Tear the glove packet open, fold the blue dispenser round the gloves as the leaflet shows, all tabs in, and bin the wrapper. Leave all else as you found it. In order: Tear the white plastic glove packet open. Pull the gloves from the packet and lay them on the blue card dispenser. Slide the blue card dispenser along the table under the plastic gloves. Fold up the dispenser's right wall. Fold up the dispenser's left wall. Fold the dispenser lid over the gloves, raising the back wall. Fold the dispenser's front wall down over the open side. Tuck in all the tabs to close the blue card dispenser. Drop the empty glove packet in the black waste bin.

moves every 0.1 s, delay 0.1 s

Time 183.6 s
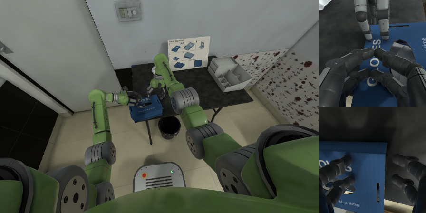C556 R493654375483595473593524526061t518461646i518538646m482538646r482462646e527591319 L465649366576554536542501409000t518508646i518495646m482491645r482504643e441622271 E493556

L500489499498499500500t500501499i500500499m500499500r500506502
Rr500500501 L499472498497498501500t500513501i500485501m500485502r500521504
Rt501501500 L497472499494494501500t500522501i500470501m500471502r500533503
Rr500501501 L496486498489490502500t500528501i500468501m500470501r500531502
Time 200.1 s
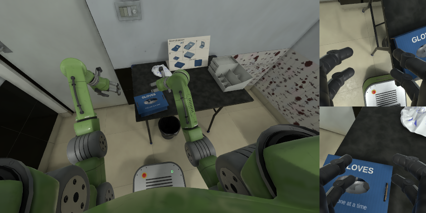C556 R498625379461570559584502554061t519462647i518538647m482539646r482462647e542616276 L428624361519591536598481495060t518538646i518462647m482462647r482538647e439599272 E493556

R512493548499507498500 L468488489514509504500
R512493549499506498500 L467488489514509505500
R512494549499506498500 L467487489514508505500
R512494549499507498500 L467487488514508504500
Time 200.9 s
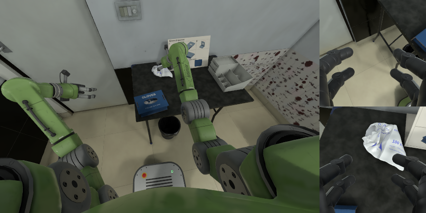C556 R508620419474576560592500539061t519462647i518538647m482539646r482462647e538597309 L400613352522573564595500468060t518538646i518462647m482462647r482538647e431605261 E493556

hold
R500500499
B501500500
B507500500
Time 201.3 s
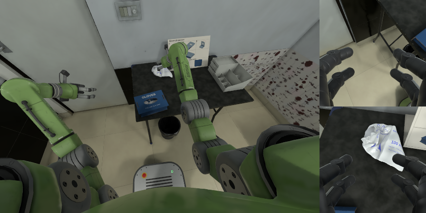C556 R508620419475575561592500538061t519462647i518538647m482539646r482462647e538597309 L400613352522573565595500468060t518538646i518462647m482462647r482538647e431605261 E493556

B519500500
B531500500
B539500500
B542500500
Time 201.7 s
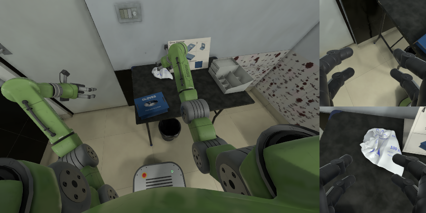C556 R508620420475575561592500538061t519462647i518538647m482539646r482462647e538598311 L400613354522573565595500468060t518538646i518462647m482462647r482538647e431606264 E493556

B538500500
B529500500
B517500499
hold
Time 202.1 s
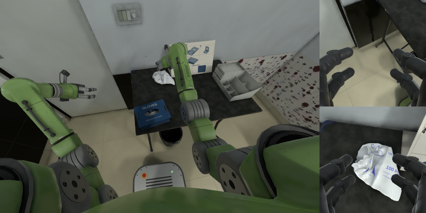C557 R508621418475576560592500538061t519462647i518538647m482539646r482462647e538597306 L401614352522574564595500468060t518538646i518462647m482462647r482538647e431605259 E493556

hold
hold
hold
hold
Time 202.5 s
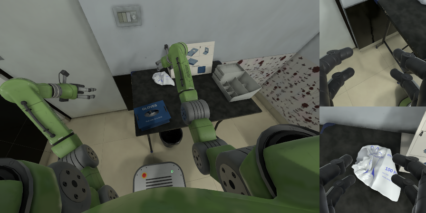C556 R508620419475575561592500538061t519462647i518538647m482539646r482462647e538598310 L400613353522573565595500468060t518538646i518462647m482462647r482538647e431606262 E493556

hold
hold
hold
hold
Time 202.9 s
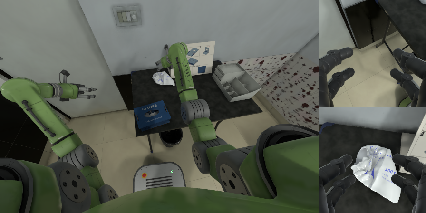C556 R508621419475575561592500538061t519462647i518538647m482539646r482462647e538597308 L401614352522573564595500468060t518538646i518462647m482462647r482538647e431605261 E493556

hold
R499516503e499501501 Le501496500
R497532507
R496538507
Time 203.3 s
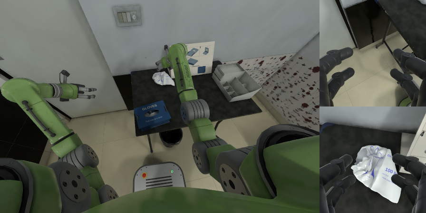C556 R508624420475575561592500538061t519462647i518538647m482539646r482462647e538598309 L400614353522573564595500468060t518538646i518462647m482462647r482538647e431605261 E493556

R496537507
R496536507
R496535506
R497530505
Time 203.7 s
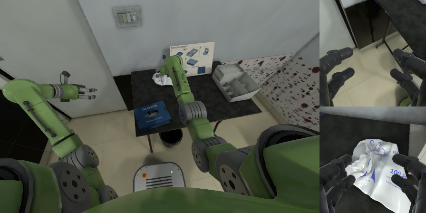C556 R506641424475576560592500538061t519462647i518538647m482539646r482462647e537603310 L400615352522573564595500468060t518538646i518462647m482462647r482538647e431606261 E493556

R498524502
R499518501
R500516500
R500515500
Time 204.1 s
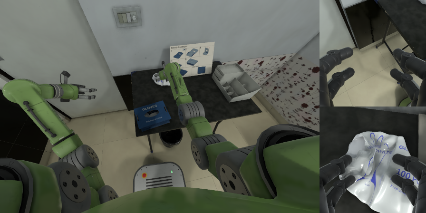C556 R505653426475575561592500538061t519462647i518538647m482539646r482462647e536606312 L400615352522573564595500468060t518538646i518462647m482462647r482538647e431606261 E493556

R500514500
R500507499
R501502499
R501500499
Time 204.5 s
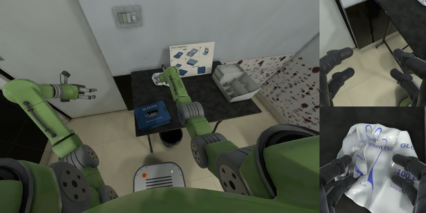C556 R504658426475575561592500538061t519462647i518538647m482539646r482462647e536607312 L400615352522573564595500468060t518538646i518462647m482462647r482538647e431606261 E493556

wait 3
Rt500501500i500499500
Rt500505500i500495500m500495500r500505500
hold
Rt500505500i500495500m500495500r500505500
Rt500505500i500495500m500495500r500505500
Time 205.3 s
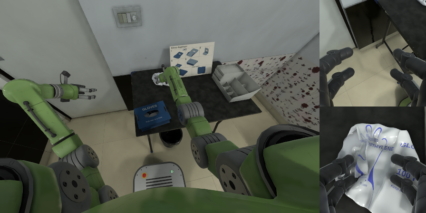C556 R504658426475575561592500538053t519465647i518535647m482536646r482464647e536607312 L400615353522573565595500468060t518538646i518462647m482462647r482538647e431606261 E493556

Rt500505500i500495500m500495500r500505500
Rt500506500i500495500m500495500r500505500
Rt500506500i500495500m500495500r500505500
Rt500506500i500495500m500495500r500505500
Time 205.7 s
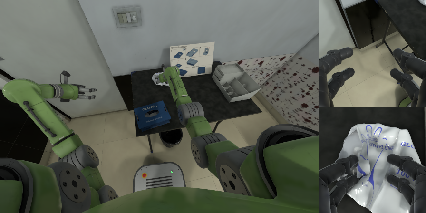C556 R504658426475575561592500538042t519472647i518529647m482531647r482468647e536607312 L400615353522573565595500468060t518538646i518462647m482462647r482538647e431606261 E493556

Rt500506500i500495500m500495500r500505500
Rt500506500i500495500m500495500r500505500
Rt500506500i500495500m500495500r500505500
Rt500506500i500495500m500495500r500506500
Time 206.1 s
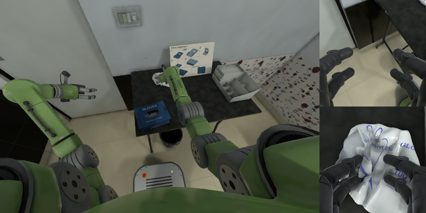C556 R504658426475575561592500538028t519480647i518523647m482525647r482473647e536607312 L400615353522573565595500468060t518538646i518462647m482462647r482538647e431606261 E493556

Rt500506500i500495500m500495500r500506500
Rt500506500i500495500m500495500r500506500
Rt500506500i500495500m500495500r500506500
Rt500506500i500495500m500495500r500506500
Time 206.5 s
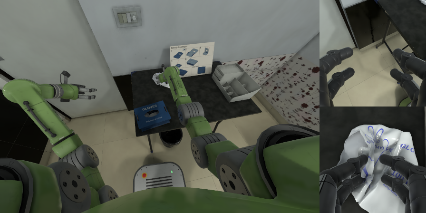C556 R504658426475575561592500538014t519487647i518517647m482520647r482478647e536607312 L400615353522573565595500468060t518538646i518462647m482462647r482538647e431606261 E493556

Rt500506500i500495500m500495500r500506500
Rt500506500i500495500m500494500r500506500
Rt500506500i500494500m500494500r500507500
Rt500505500i500494500m500494500r500507500
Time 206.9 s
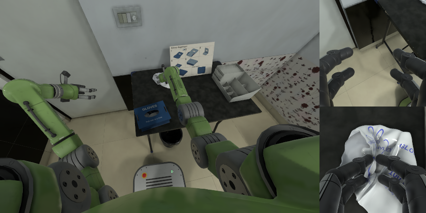C556 R504658426475575561592500538001t519495647i518512647m482515647r482483647e536607312 L400615353522573565595500468060t518538646i518462647m482462647r482538647e431606261 E493556

Ri500493499m500493499r500507499
Ri500494498m500493499r500508499
Ri500496498m500493499r500508499
Rm500493499r500507499
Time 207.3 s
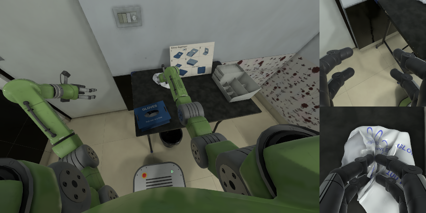C556 R505658426475575561592500538000t519496649i518511648m482510647r482489647e536607312 L400615353522573565595500468060t518538646i518462647m482462647r482538647e431606261 E493556

Rm500493499r500507499
Rm500492499r500508499
Rt500504498m500494498r500504498
Rt500513493i500481492m500482491r500518491
Rt500522487i500468483m500470481r500530482
Rt500528482i500461475m500462474r500538474
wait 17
R500488499e500491501 Le501496499
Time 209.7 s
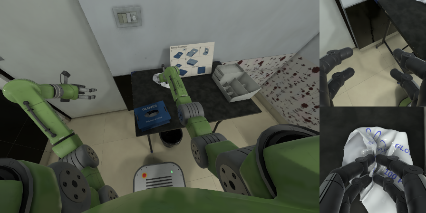C556 R505658426475575561592500538000t519497648i518511648m482507648r482492648e536607312 L400615353522573565595500468060t518538646i518462647m482462647r482538647e431606261 E493556

R501474498
R501461496
R501459491t499526484i500464479m500466478r500535478
R500452488t499528482i500461476m500463475r500538475
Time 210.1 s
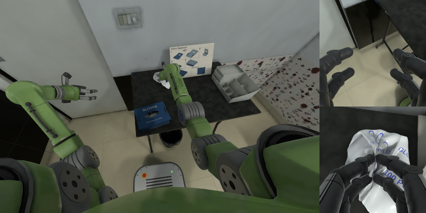C556 R505650425475575561592500538000t519497648i518511648m482507648r482492648e537605311 L400617352522573564595500468060t518538646i518462647m482462647r482538647e432606260 E493556

R501450485
R501449484
R501449483
R501450481
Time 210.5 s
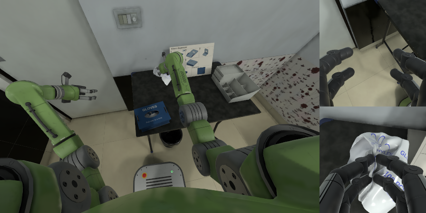C556 R505629419475575561592500538000t519497648i518511648m482507648r482492648e537601307 L400616352522573564595500468060t518538646i518462647m482462647r482538647e432606261 E493556

R501453477
R500459469500499500500
R499466461
R499476454500499501500
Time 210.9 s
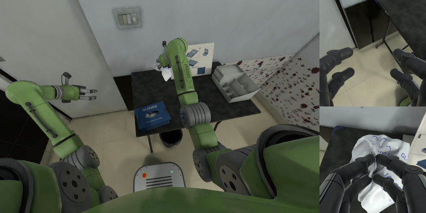C556 R505608406474574562592500539000t519497648i518511648m482507648r482492648e537596299 L400616352522573564595500468060t518538646i518462647m482462647r482538647e432606260 E493556

R498485450501498501500e503512469 Le500499501
R497492449501498501500
R497496448501498501500
R496498447
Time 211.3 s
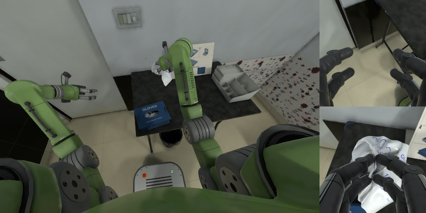C556 R504601388472572563592500540000t519497648i518511648m482507648r482492648e539600288 L400616353522573564595500468060t518538646i518462647m482462647r482538647e432605261 E493556

R497499447500498500500
R497499447501497501500
R496499448
R497500448500498500500
